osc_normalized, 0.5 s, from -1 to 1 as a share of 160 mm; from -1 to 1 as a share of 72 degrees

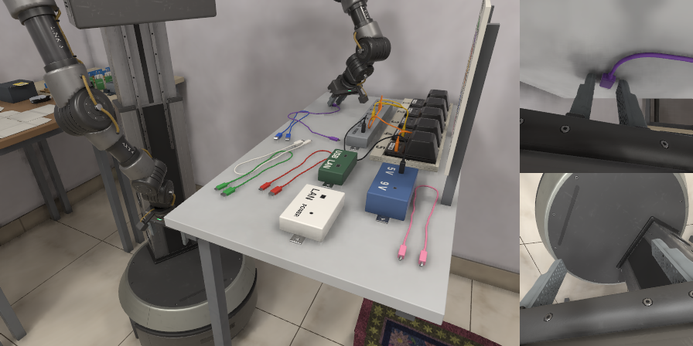R 130 -70 506, -20 6 -98, -76 -64 11, 110. L 102 651 816, -64 10 -77, -15 -99 0, 28. Base. Camera 1084 -253 1239, -76 43 -48, 51 86 -4

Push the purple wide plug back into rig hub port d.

[0.000, 0.000, 0.000, 0.000, 0.000, 0.000, -1.00, -0.001, 0.000, -0.004, 0.005, -0.002, 0.000, 1.00, 0.000, 0.000, 0.000]
